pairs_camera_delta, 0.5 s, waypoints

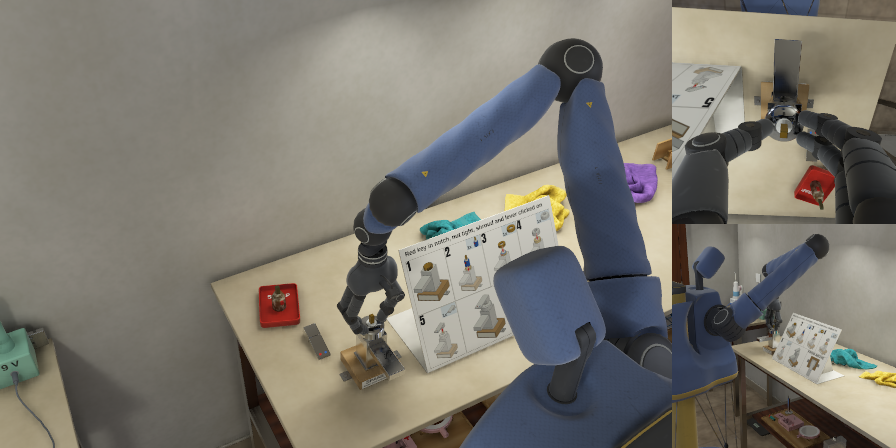R 78 207 1546, 2 77 64, -90 30 -33, 30, tips 0 -25 175, 15 27 177, -15 28 177. Camera 1316, -2 -77 -64

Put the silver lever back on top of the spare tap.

position x=-22 y=-51 z=-25 rotation rx=+1.7 ry=-0.7 rz=+0.8 grip=+16 thumb thumb_x=+0 thumb_y=-10 thumb_z=+2 index index_x=+0 index_y=+5 index_z=+1 middle middle_x=+0 middle_y=+5 middle_z=+1
